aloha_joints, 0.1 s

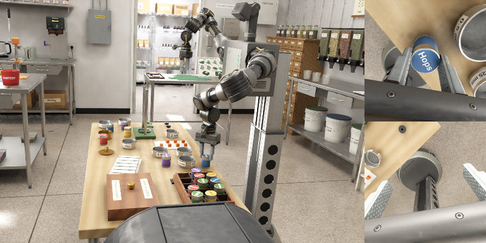R joints 164 55 -146 144 -68 30 -167, 319 -380 383, 0 0 -100, -48 -88 0, 110. L joints 76 53 -112 126 -67 -26 26, 342 327 55, 0 0 -100, 72 -69 0, 40. Torso joints 816. Base. Camera 783 1747 625, -21 -94 -26, -98 20 6
[1.323, 0.919, -1.951, 2.201, -1.171, -0.451, 0.455, 0.37, 2.869, 0.956, -2.556, 2.505, -1.190, 0.525, -2.909, 1.00, 0.816, 0.000, 0.000, 0.000]

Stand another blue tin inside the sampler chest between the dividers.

[1.349, 0.924, -1.945, 2.229, -1.197, -0.435, 0.484, 0.30, 2.870, 0.957, -2.557, 2.505, -1.190, 0.525, -2.909, 1.00, 0.816, 0.000, 0.000, 0.000]
